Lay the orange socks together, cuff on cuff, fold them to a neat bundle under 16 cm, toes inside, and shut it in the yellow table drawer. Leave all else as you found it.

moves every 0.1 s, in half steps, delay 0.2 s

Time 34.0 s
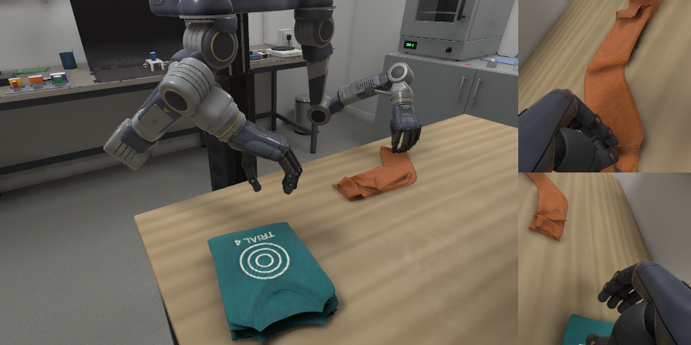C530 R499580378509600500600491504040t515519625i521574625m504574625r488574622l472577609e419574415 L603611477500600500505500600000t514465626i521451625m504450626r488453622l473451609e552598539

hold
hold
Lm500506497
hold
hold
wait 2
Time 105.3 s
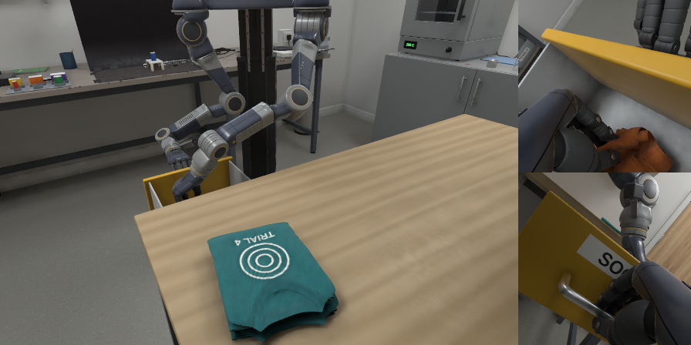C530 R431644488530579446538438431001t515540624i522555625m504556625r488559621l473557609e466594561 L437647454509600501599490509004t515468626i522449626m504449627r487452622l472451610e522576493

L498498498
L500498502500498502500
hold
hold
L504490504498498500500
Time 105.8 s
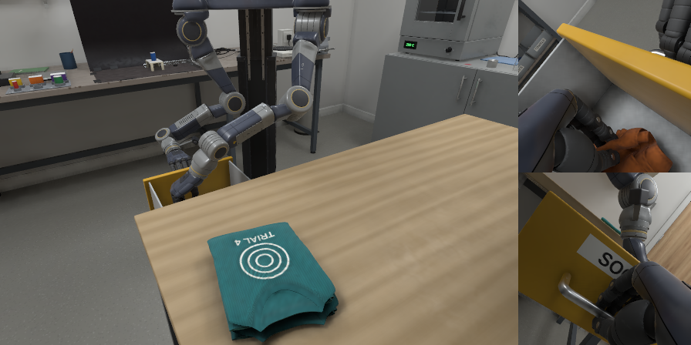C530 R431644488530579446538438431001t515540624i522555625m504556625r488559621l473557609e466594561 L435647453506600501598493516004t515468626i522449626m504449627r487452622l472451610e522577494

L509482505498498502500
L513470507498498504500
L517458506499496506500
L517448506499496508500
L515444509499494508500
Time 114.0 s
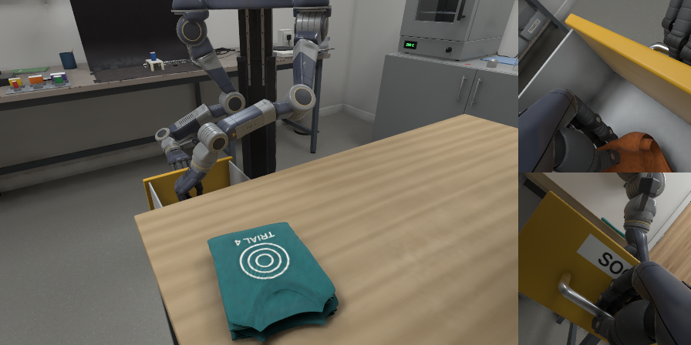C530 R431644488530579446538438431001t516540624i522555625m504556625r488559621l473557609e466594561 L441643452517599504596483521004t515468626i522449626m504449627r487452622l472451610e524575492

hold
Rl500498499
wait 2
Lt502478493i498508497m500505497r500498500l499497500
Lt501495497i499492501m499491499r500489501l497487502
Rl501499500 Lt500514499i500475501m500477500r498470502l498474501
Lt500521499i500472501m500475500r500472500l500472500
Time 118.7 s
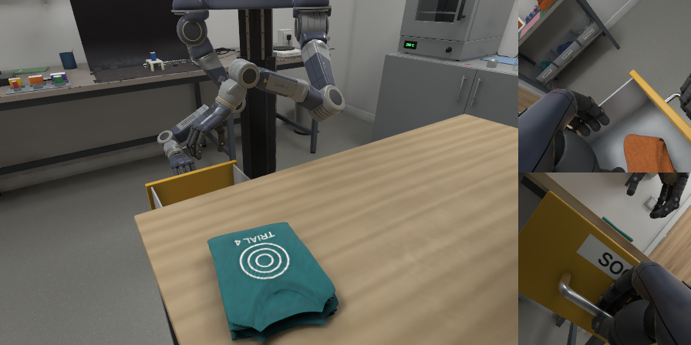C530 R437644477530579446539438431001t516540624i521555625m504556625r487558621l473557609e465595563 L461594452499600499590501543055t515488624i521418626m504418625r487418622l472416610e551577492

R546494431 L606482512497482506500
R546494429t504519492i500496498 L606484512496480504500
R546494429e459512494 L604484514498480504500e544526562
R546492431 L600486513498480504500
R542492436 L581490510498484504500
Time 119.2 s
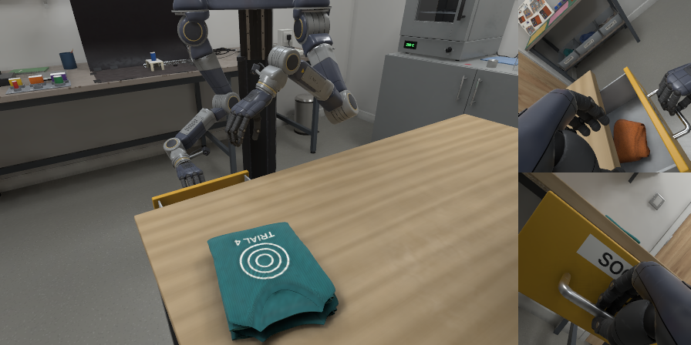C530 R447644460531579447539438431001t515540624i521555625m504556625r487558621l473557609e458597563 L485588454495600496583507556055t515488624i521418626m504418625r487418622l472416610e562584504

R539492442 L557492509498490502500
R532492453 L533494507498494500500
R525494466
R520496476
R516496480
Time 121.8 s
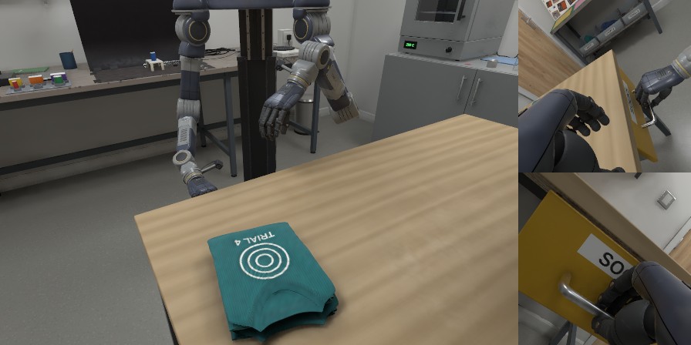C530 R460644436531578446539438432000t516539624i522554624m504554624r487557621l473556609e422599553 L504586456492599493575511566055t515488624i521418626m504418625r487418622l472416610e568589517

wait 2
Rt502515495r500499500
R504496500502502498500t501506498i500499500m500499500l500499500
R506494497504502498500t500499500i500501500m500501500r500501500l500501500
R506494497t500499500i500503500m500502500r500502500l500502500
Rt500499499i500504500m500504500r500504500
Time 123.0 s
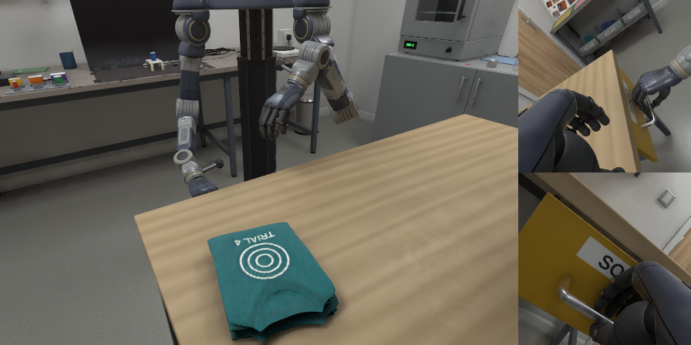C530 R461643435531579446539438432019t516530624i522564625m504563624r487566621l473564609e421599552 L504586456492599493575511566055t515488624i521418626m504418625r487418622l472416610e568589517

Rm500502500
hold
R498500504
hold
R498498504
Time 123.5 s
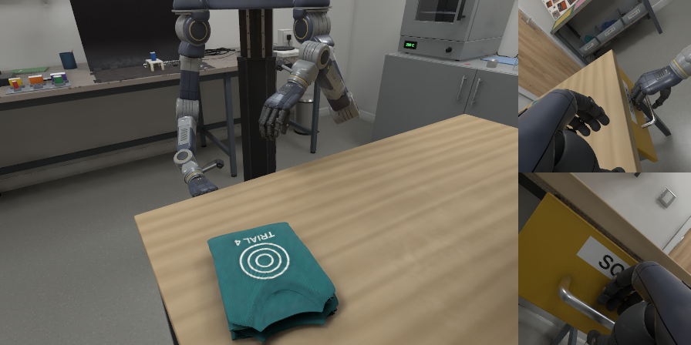C530 R461644435531579447539438431032t515523624i521570625m504570625r487570622l473572609e421599552 L504586456492599493575511566055t515488624i521418626m504418625r487418622l472416610e568589517

R497492508
R493486513
R490478521
R488470527
R487468531
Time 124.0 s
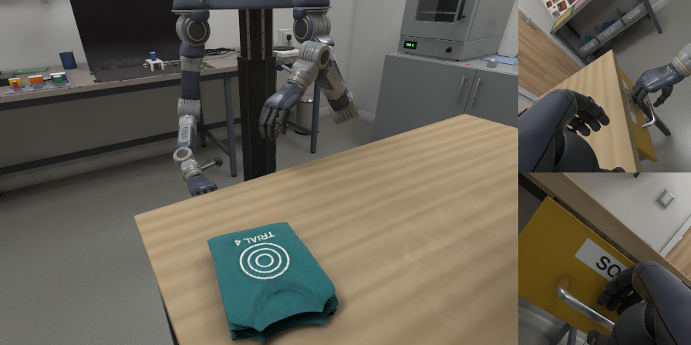C530 R460641438531579447539438431032t515523624i521570625m504570625r487571622l473572609e424600556 L504586456492599493575511566055t515488624i521418626m504418625r487418622l472416610e568589517

R486468527
R484470526
R485478532
R478472544
R467462559
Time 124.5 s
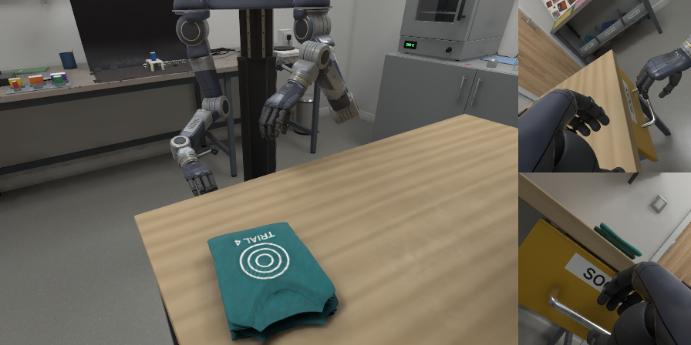C530 R456634444530579446538438431032t515523624i521570625m504570625r487571622l473573609e449599560 L505586456492599493575511566055t515488624i521418626m504418625r487418622l472416610e568589517

R469464559
R480474542
R490486521
R495496509
hold
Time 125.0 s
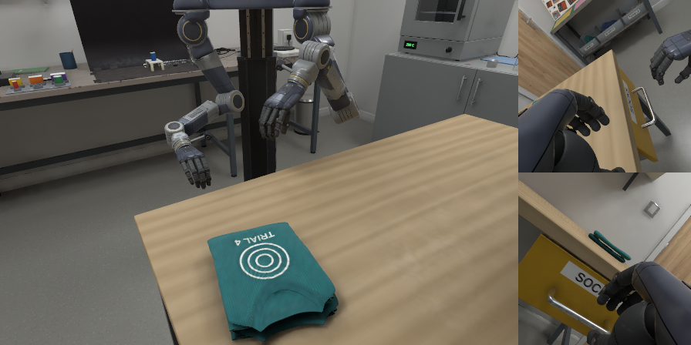C530 R449626456530579446538439431032t515523624i521570625m504570625r487571622l473573609e464595563 L504586456492599493575511566055t515488624i521418626m504418625r487418622l472416610e568589517

hold
hold
hold
hold
hold
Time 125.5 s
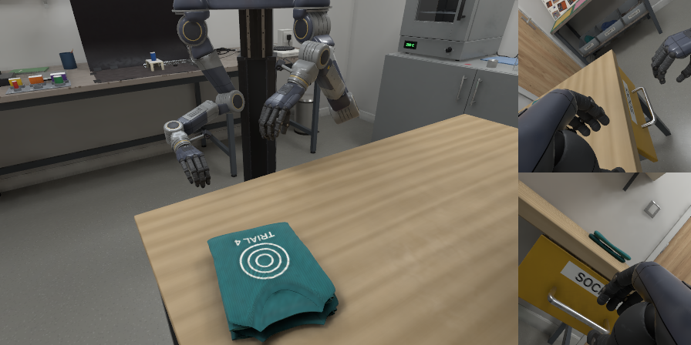C530 R449626457530579447539439431032t515523624i521570625m504570625r487571622l473573609e463595563 L504586456492599493575511566055t515488624i521418626m504418625r487418622l472416610e568589517

hold
hold
hold
hold
hold
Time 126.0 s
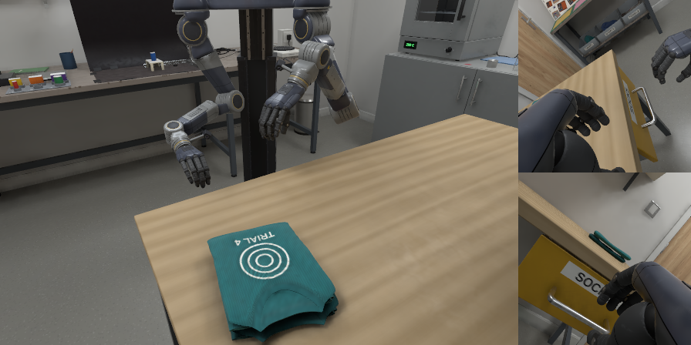C530 R449626457530579447539439431032t515523624i521570625m504570625r487571622l473573609e463595563 L504586456492599493575511566055t515488624i521418626m504418625r487418622l472416610e568589517

done
